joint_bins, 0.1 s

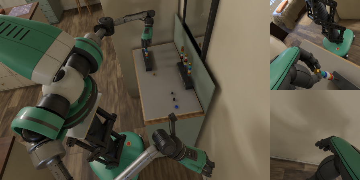R joints 70 41 -57 95 -131 83 -136, 578 -172 1159, 0 0 -100, 100 0 0, 96, tips 15 -12 123, 21 106 124, 4 106 125, -13 107 122, -28 104 102. L joints -33 84 28 54 116 -109 -133, 230 638 1046, -1 0 -100, 12 99 0, 9, tips 16 -35 124, 24 -59 125, 6 -60 125, -10 -43 56, -22 -42 51. Torso joints 394. Base. Camera 505 -377 1865, -25 57 -78, 96 22 -14

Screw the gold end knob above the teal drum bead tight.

128 128 128 128 128 128 128 255 128 128 128 128 128 128 128 128 128 128 128 128 128 128 128 120 110 158 140 119 136 164 27 128 130 128 128 127 128 128 127 128 128 129 128 128 128 128 128 128 128 128
